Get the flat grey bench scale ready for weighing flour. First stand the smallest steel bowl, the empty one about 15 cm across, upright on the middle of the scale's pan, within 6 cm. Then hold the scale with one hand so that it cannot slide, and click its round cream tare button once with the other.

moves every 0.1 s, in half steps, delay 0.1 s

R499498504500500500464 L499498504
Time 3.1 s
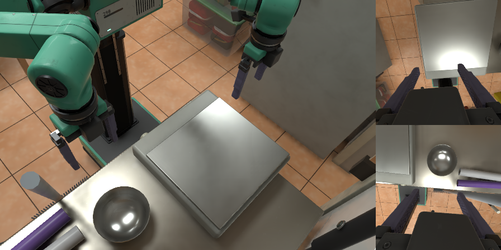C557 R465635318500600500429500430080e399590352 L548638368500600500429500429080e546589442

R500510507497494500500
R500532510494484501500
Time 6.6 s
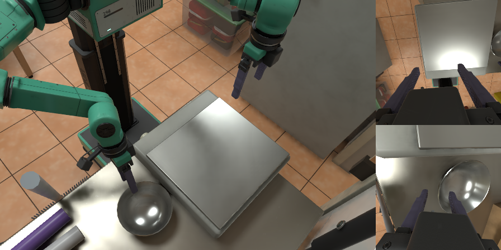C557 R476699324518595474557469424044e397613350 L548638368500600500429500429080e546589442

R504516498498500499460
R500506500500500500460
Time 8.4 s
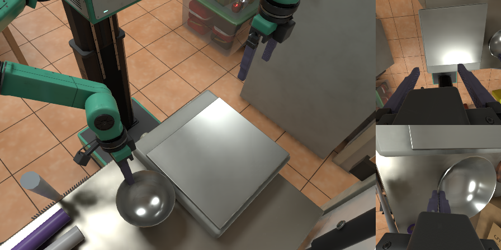C557 R477686323519595475557469424002e399599349 L548620368500600500429500429080e546574442

R499458504e503460500 L499460504e500462497
R498456503e503458500 L499458504e500460497
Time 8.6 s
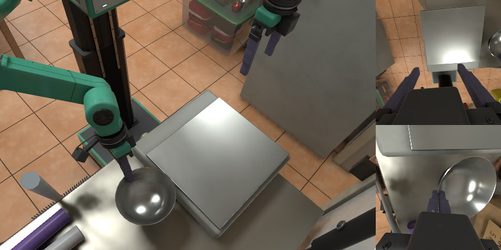C557 R477681323518595475557469424002e399595349 L549616367500600500429500429080e546569442

R500458503498500499500e504458498 L499458504e500458497
R500468503e508460496 L499468504e501462498
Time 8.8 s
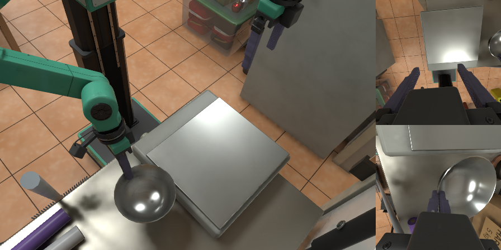C557 R477677323519595475557468424002e399590349 L548611367500600500429500429080e546565442

R502480501 L499484504
hold
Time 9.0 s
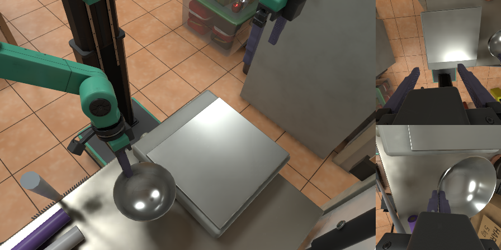C557 R477674323519595474557468424002e399585348 L548608368500600500429500429080e546560442

R500496503
hold
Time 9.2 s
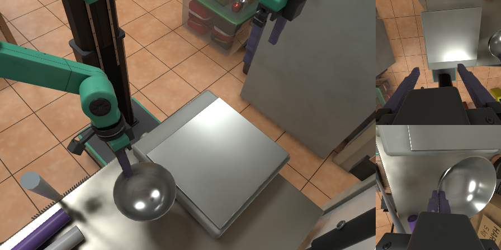C557 R477674323519595474557468424002e399585348 L548608368500600500429500429080e546560442

L499496504
L499496504500500500460
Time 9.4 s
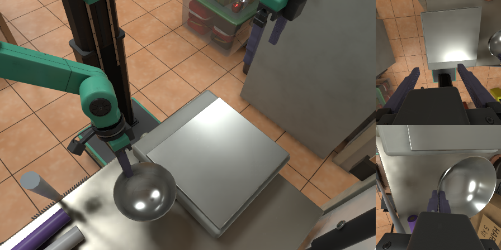C557 R477674322519595474557468424002e399585348 L548608367500600500429500429080e546560442

R512496514 L497510510499500502460
R532496527498498499500 L492528517497500500460
